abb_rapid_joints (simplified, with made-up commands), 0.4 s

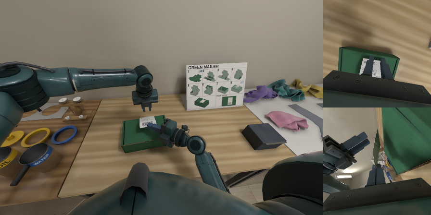R joints -13 -1 -11 126 51 -51 -131, 413 -16 144, 64 75 -14, -21 -1 -98, 0. L joints 97 9 -104 80 87 -74 -108, 524 -10 147, 21 0 -98, 0 -100 0, 20. Torso joints 402. Base. Head -10 43. Camera 111 -14 535, 72 -13 -68, -18 -98 0
T_ROB_R: MoveAbsJ [-12.8,-1.1,-11.4,126.4,51.5,-50.7,-130.7], v10, fine, tool0;
T_ROB_R: g_MoveTo 0.3;
T_ROB_L: MoveAbsJ [96.6,8.9,-104.2,79.7,87.4,-74.4,-108.2], v10, fine, tool0;
T_ROB_L: g_MoveTo 19.9;
Set_torso [402.1];
Set_base [0.0,0.0,0.0];
Set_head [-10.1,43.0];

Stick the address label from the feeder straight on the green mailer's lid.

T_ROB_R: MoveAbsJ [-14.0,0.8,-12.0,122.6,55.4,-46.4,-135.3], v80, fine, tool0;
T_ROB_R: g_MoveTo 0.0;
T_ROB_L: MoveAbsJ [94.9,9.7,-104.2,80.6,88.8,-75.2,-107.1], v60, fine, tool0;
Set_head [-9.9,42.9];
